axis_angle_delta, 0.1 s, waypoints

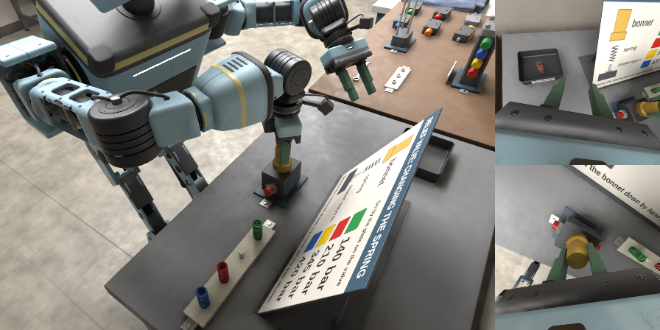R 488 58 113, -1 0 -100, 77 -64 0, 34. L 550 287 189, 72 -24 -65, -31 -95 0, 44. Base. Camera 837 -422 646, -50 52 -69, 74 67 -4

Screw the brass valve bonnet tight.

right position: 0.1 0.1 0.1; rotation: 0.00 0.00 -1.00 48.0; gripper: 2.4
left position: 0.1 0.1 -0.1; rotation: 0.01 0.25 -0.97 0.5
base: 0.0 0.0 0.0
